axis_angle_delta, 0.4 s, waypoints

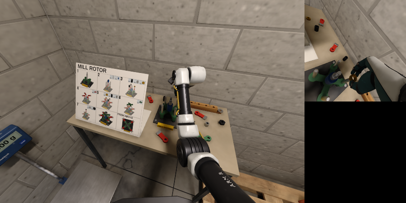R 646 -185 164, 0 -3 -100, 99 15 0, 16, tips 15 30 124, 24 61 126, 6 62 125, -10 41 58, -22 41 53. Base. Camera 91 -6 622, 74 -3 -67, -4 -100 0

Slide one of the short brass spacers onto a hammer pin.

position: -0.1 -0.1 -0.5; rotation: 0.83 0.56 -0.01 1.3; gripper: 0.2; thumb: 0.1 0.8 -0.2; index: -0.1 -0.5 -0.1; middle: 0.0 -0.4 -0.1; ring: 0.0 0.0 0.0; little: 0.1 -0.1 0.0
base: 0.0 0.0 0.0
